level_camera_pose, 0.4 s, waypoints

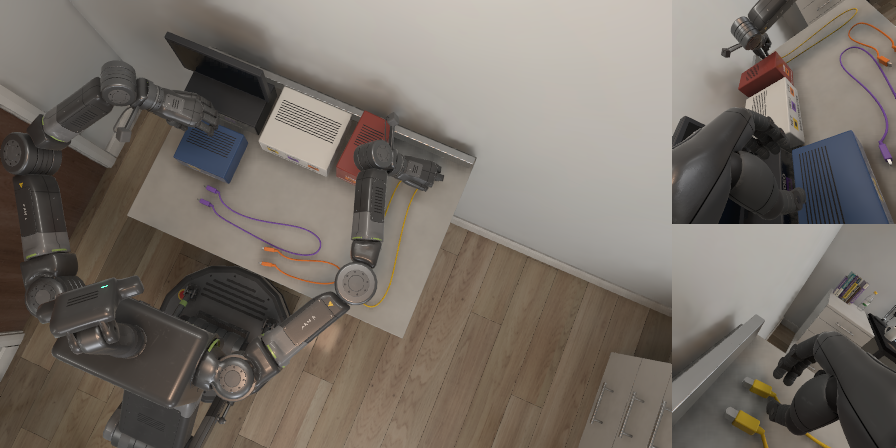R 237 1316 336, 26 96 8, 93 -22 -28, 25, tips 15 27 124, 24 67 126, 6 67 125, -10 40 66, -22 39 59. L -340 1178 410, 6 100 -1, -99 6 15, 50, tips 15 -14 124, 21 -79 126, 4 -79 125, -12 -80 122, -27 -82 109. Base. Camera 1363, 0 99 15, 100 0 0
R559829334526596508593478472025t500500500i500500500m500500500r500500500l500500500 L415795353506600499401506515050t500500500i500500500m500500500r500500500l500500500 B500500500

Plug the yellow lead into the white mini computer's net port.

R564835335525596510594478476025m500501500r500500499 L415795353506600499401506515051l499501500 B500501500
